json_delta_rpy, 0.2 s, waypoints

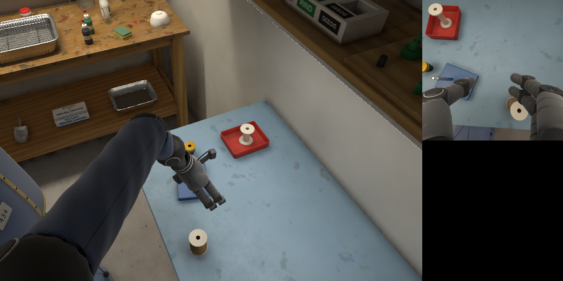R 725 -34 168, 40 13 -91, 24 -97 -3, 71, tips 0 -48 177, 15 46 178, -15 46 178. Base. Camera 612 -594 1017, 14 66 -74, 98 -20 1

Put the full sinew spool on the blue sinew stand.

{"arm": {"position": {"x": -30.5, "y": -46.6, "z": -1.3}, "rotation": {"roll": 0.1, "pitch": 0.0, "yaw": -2.2}, "index": {"index_x": 0.0, "index_y": 0.4, "index_z": 0.0}, "middle": {"middle_x": 0.0, "middle_y": 0.4, "middle_z": 0.0}}, "base": {"forward": -0.2, "left": 0.0, "turn_left": 0.0}}
